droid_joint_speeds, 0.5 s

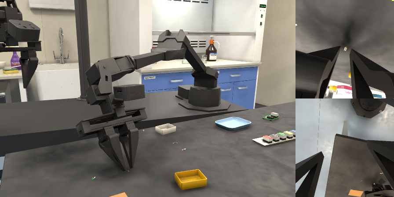R joints 48 1 98 -1 79 12, 307 -201 154, 3 0 -100, -59 81 -2, 66. L joints 55 58 38 -33 77 82, 498 28 15, 51 18 -84, -36 93 -2, 16. Camera 928 -68 259, -92 30 -24, 31 95 0

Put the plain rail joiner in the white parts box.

[0.00, 0.00, 0.00, 0.00, 0.00, 0.00, 0.00, 0.00, 0.01, -0.06, -0.01, 0.04, -0.03, 0.77]
